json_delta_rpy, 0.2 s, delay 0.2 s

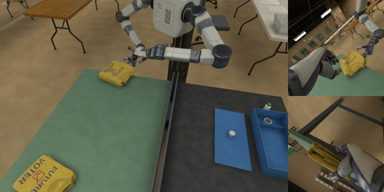R 361 -202 833, 93 26 25, 24 7 -97, 83, tips 15 -2 125, 24 96 126, 6 95 125, -10 40 66, -21 39 60. L 432 75 1061, 7 -42 -91, -15 89 -42, 21, tips 15 -29 124, 21 -65 125, 4 -65 125, -13 -65 122, -28 -67 109. Camera 1078 882 1769, -46 -53 -71, -76 66 0

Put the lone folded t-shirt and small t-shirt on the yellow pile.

{"right": {"position": {"x": 9.1, "y": 3.4, "z": 0.2}}}
